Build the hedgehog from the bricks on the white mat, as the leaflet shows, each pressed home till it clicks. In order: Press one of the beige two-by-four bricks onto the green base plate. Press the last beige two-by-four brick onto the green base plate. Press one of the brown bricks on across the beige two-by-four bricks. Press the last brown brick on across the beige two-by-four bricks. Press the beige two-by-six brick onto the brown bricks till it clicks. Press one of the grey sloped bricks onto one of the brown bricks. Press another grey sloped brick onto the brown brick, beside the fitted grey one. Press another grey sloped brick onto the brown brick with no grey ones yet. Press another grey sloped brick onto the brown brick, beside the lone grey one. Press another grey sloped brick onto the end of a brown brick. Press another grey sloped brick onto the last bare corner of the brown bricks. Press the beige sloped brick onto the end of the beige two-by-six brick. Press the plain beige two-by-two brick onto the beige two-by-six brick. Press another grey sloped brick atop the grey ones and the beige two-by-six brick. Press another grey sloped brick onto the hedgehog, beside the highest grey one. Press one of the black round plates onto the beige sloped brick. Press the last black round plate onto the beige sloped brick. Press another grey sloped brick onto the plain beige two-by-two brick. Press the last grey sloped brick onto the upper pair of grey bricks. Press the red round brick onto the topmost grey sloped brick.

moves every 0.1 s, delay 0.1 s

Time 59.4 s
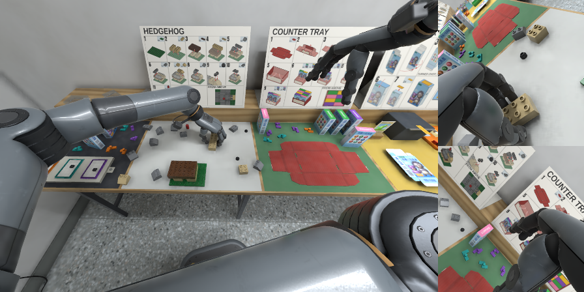C551 R571548340500600500474500597096t517487622i529606623m506607625r482607621e620527244 L495620352500600500401500512035t517480624i526427625m506429625r487460567e415548293 E486551

Lt500495500i499506500m500506500
Lt500500499i499506500m500501500
Lt500498499i500501500m500502499
Lt501490498i500503499m500505498r500500499
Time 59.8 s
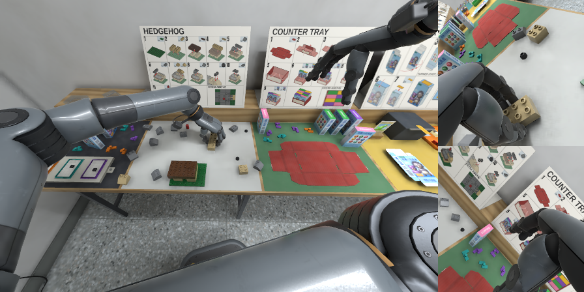C551 R571548340500600500474500597096t517487622i529606623m506607625r482607621e620527244 L495620352500600500401500512029t517479624i525433625m506432626r487460567e415548293 E486551

Lt501482496i500505498m500508497r500500497
L500498500t502478494i499509497m500510496
L500490499t501480495r500500497
L499480497500501500500m500511496r500500497
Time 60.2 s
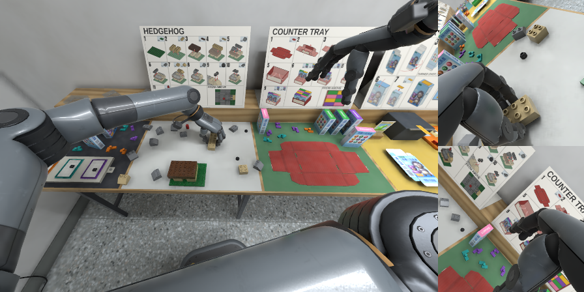C551 R571548340500600500474500597096t517487622i529606623m506607625r482607621e620527244 L494619352500600500401500511026t517476623i525433625m506433625r487460564e415548293 E486551

L494469490500506500500r500500497
L490463483500513500500r500500497
L486471475500523500500e491489495
L483482470499532500500t502481495r500500497
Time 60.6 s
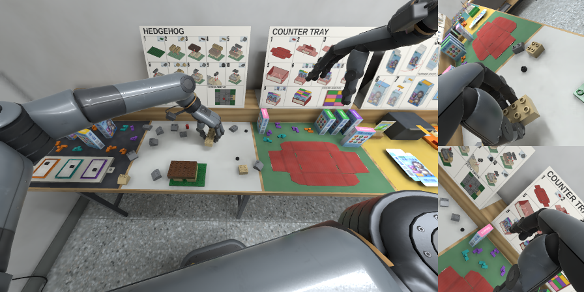C551 R571548340500600500474500597096t517487622i529606623m506607625r482607621e620527244 L492608348500600501402500521026t516476623i525433624m506433625r487460561e411544291 E486551

L483490469499536500500
L483495470499537501500
L483497471499537501500r500499498e503499502
L484499471499537501500e502496500
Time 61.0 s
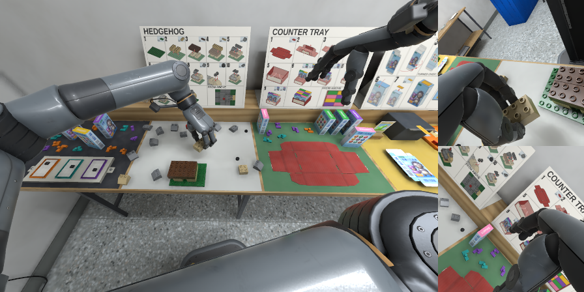C551 R571548340500600500474500597096t517487622i529606623m506607625r482607621e620527244 L484602334500600501430500571026t516476623i525433624m506433625r487460558e409543290 E486551

L484500471499537501500
L484502472499536501500r500498499
L486503475499533501500
L488504478499528501500e500498500
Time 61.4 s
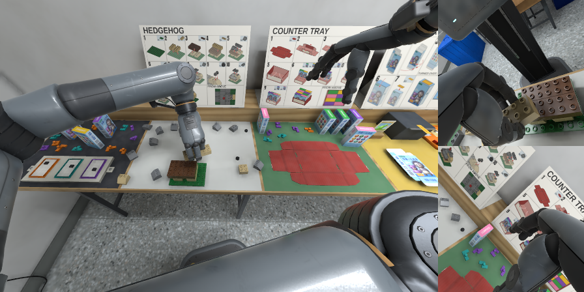C551 R571547340500600500474500597096t517487622i529606623m506607625r482607621e620526245 L477601322500600500476500597026t516476623i525433624m506433625r486458556e409543289 E486551

L491506483499520500500
L494508488500513500500
R500500500 L497506494500507501500
hold
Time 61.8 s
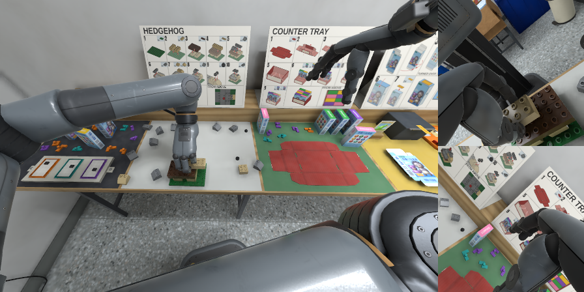C551 R571547340500600500474500597096t517487622i529606623m506607625r482607621e620527245 L474604315500600500502500600026t516476623i525433624m506433625r486457556e408543289 E486551

L500500500
hold
hold
L498503501498499498500
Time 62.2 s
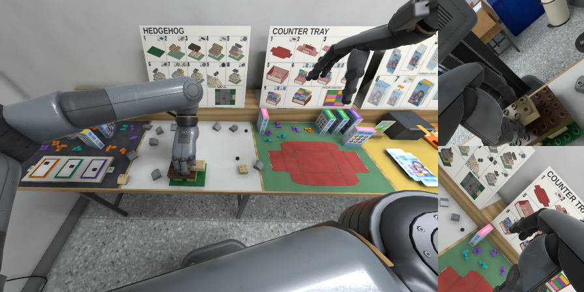C551 R571547340500600500474500597096t517487622i529606623m506607625r482607621e620527245 L473604315499600500504500600026t516476623i525433624m506433625r486457556e408543289 E486551

L497506502497498497500
L498507501
L500505500
L500504500
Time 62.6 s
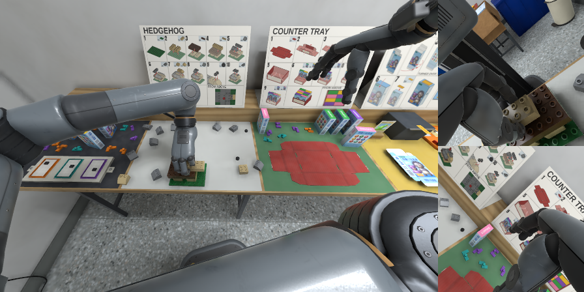C551 R571547340500600500474500597096t517487622i529606623m506607625r482607621e620526244 L473607315502600497502503600026t516476623i525433624m506433625r486457556e408545289 E486551

L500503500
L500502500
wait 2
L500505500t504473491i499513496m500514494
L500509500t504470490i499514496m500515494
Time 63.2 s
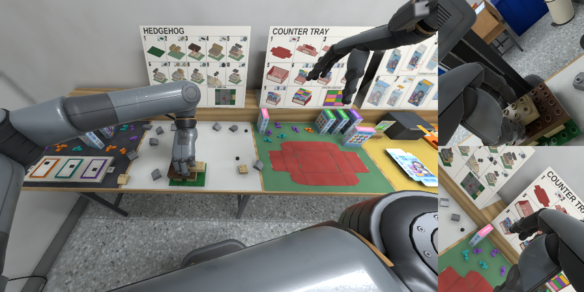C551 R571547340500600500474500597096t517487622i529606623m506607625r482607621e620527245 L473608316502600498502502600026t516476623i525433624m506433625r486457556e408546289 E486551

L500512500t504470490
L500515500i499514496m500515494
L499514500t503470490
hold
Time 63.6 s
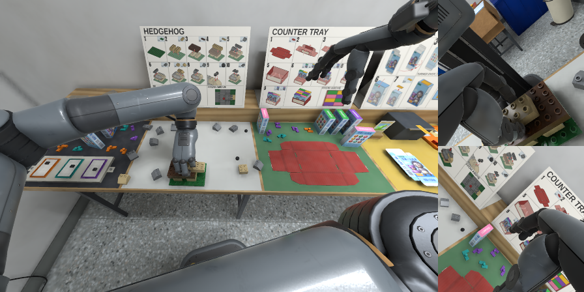C551 R571547340500600501474499597096t517487622i529606623m506607625r482607621e620527245 L473609316502600498503502600025t517475623i525434624m506433624r486457556e408546290 E486551

hold
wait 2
L499515500499500496500
L498516500499500493500
L498517500500500494500
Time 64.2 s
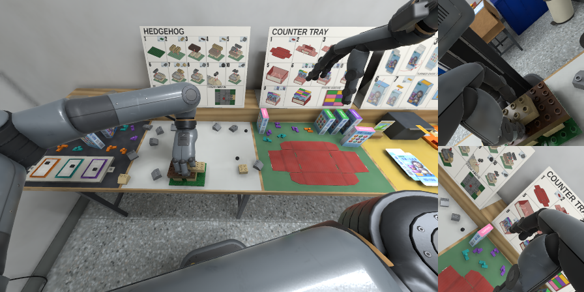C551 R571547340500600501474499597096t517487622i529606623m506607625r482607621e620527245 L473609316504600498502502600025t516475623i525434624m506433624r486457556e407547289 E486551

hold
L500517501499500499500
hold
hold
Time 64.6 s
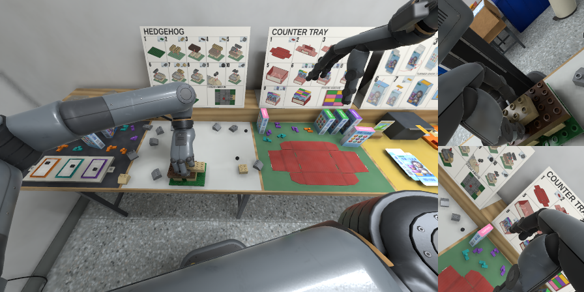C551 R571547340500600501474499597096t517487622i529606623m506607625r482607621e620527245 L472609316508600498502502600025t516476623i525434623m506434624r486457556e405548288 E486551

L500509500t503476493i499510498m500511496
L500502500t501492499i500504500m500504499e498498500
L500501500t500501500i500499500m500499500e499497500
L500500500t500502500
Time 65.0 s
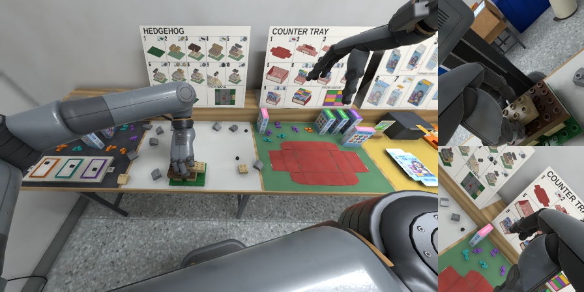C551 R571548340500600500474500597096t517487622i529606623m506607625r482607621e620527244 L473608315509600497502503600027t516476623i525433624m506432625r486457556e405547287 E486551

L500495500i500499499m500499499
L500488501t500502500i500498500m500498500
L500483504t500505500i501494500m500493500r500501502
L500483508501500502500t500509500i501488501m500489500r500501505
